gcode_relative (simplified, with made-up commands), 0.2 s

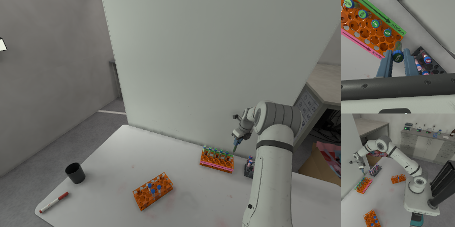R 716 -130 200, 8 5 -100, 56 -83 1, 19. Base. Camera 11 165 872, 81 14 -57, 18 -98 0

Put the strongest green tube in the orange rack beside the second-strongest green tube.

G91 G1 X-0.7 Y0.0 Z-18.4 A0.0 B0.0 C0.0 S14.4
